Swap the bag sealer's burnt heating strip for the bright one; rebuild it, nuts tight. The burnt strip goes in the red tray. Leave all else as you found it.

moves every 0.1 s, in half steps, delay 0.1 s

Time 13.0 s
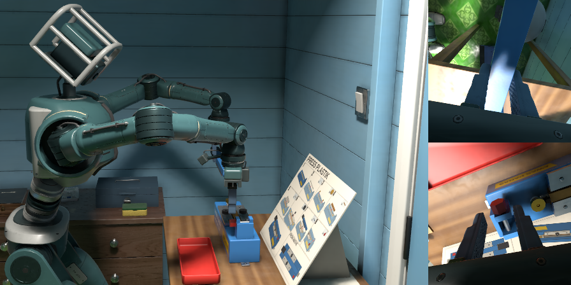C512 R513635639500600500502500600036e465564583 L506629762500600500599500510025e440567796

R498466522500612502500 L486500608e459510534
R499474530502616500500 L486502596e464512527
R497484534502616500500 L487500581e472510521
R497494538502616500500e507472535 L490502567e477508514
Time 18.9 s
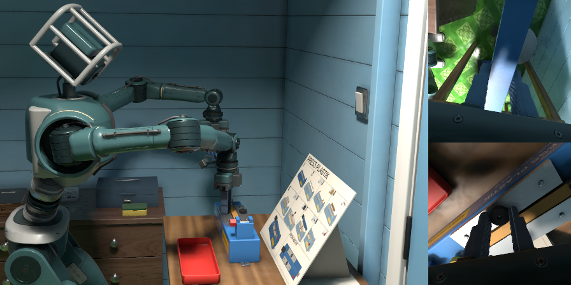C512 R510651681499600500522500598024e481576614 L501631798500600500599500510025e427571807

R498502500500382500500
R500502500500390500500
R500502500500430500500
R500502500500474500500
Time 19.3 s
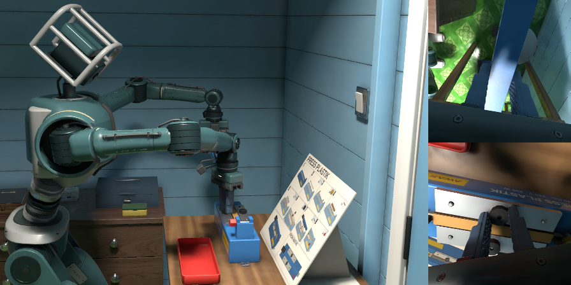C512 R510651681499600500447500585024e481578614 L501631798500600499599500510025e427571807

hold
hold
R500502500500550500510
R500502500500600500509e501492506
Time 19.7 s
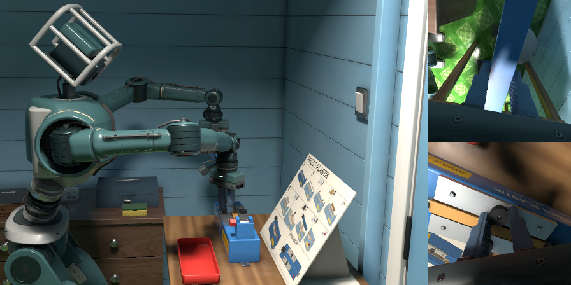C512 R510651681499600500431499572024e481578614 L501631798500600499599500510025e427571807

R500500500500620500500
R500498500500620500500
R500500500500618500500e498488502
R500500500500618500500
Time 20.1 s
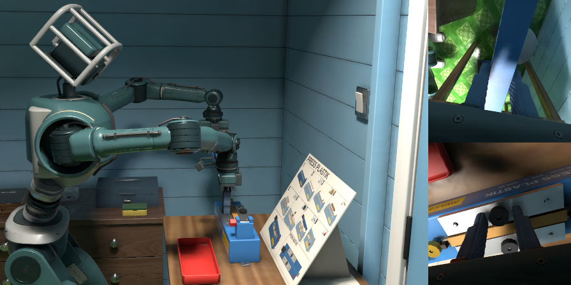C512 R510651681499600500505500600033e481577614 L501631798500600499599500510025e427571807

R500498500502618500500
R500500500502620500500
R500500498500620500500e498484504
R500500500500618500500
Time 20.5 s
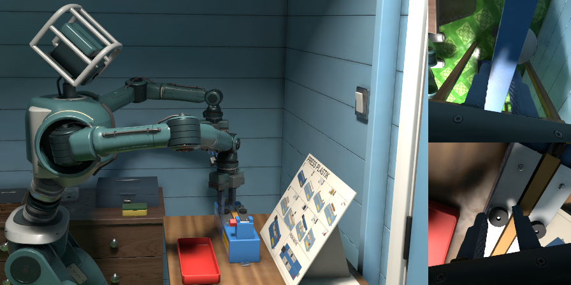C512 R510651681499600500581501559033e480575615 L501631798500600499599500510025e427571807

R498498500500618500500
R498500500500620500500
R500500500500620500500
R500500500500618500500e497482508
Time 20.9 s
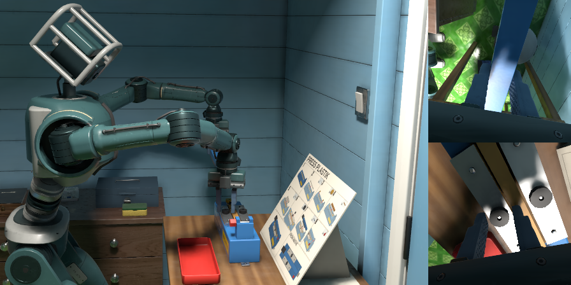C512 R510651681499600500599501485033e480572616 L501631798500600500599500510025e427571807

R500500500500620500500
R500498500500618500500
R500500500500620500500
R500500500500620500500e497482510
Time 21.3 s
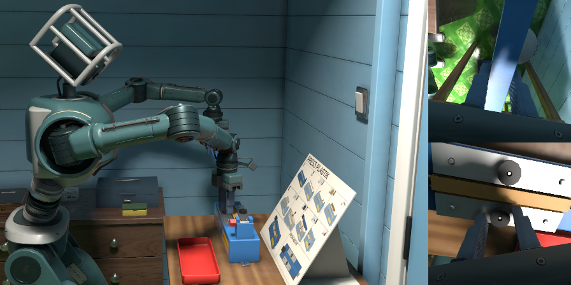C512 R510651681499600500540500409033e479568618 L501631798500600499599500510025e427571807

R500500500500618500500
R500500498500618500500
R500500500500618500500e493476513
R498500500500618500500
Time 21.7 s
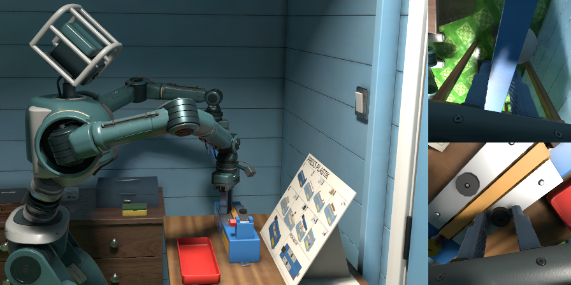C512 R510651681499600500463500407033e479565620 L501631798500600499599500510025e427571807

R500498500500618500500
R500500500500602500467
R500500500500520500500
R500500500500430500500
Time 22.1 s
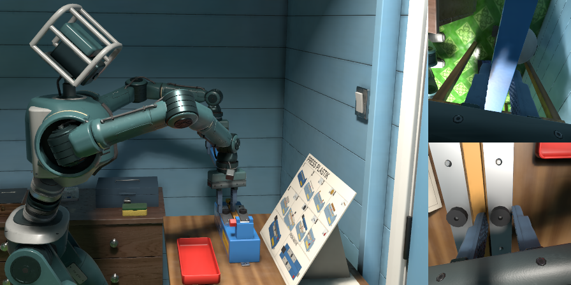C512 R510651681499600500403499476028e477560623 L501631798500600500599500510025e427571807

R502498498500388500500
R502498498500382500500
R502498500500380500500
R502498500500378500500e503514490
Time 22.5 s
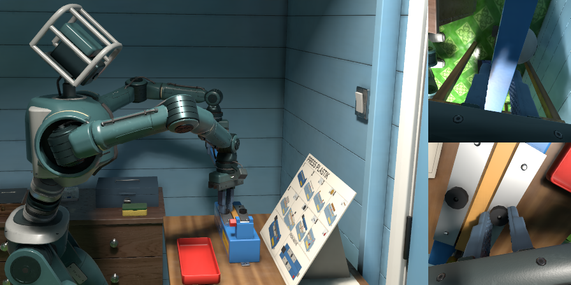C512 R510651681499600500438499421022e478564620 L501631798500600499599500510025e427571807

R502498500500380500500
R504500500500380500500
R504500502500380500500
R504500502502380500500
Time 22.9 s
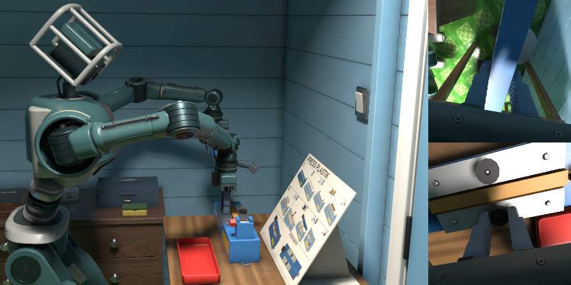C512 R510651681499600500523500403022e479568618 L501631798500600500599500510025e427571807

R502500502502380500500
R502500502502380500500e501510494
R502500502502378500500
R502500504502378500500
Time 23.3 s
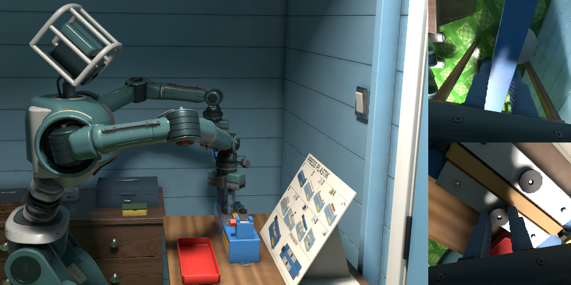C512 R510651681499600499590501457022e480571616 L501631798500600500599500510025e427571807

R502500504502380500500
R500500504502380500500
R500500504502380500500
R500500504502378500500e500506496
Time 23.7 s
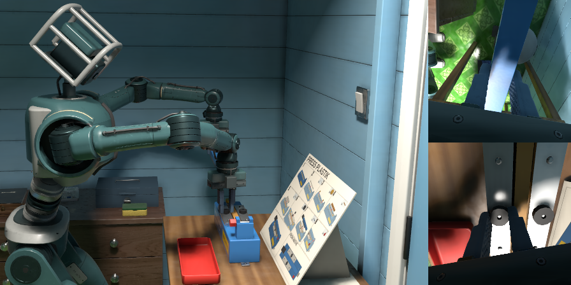C512 R510651681499600499595501533022e480574615 L501631798500600500599500510025e427571807

R498500502500380500500
R498500502500380500500
R498500502500378502500
R498500502500380502500
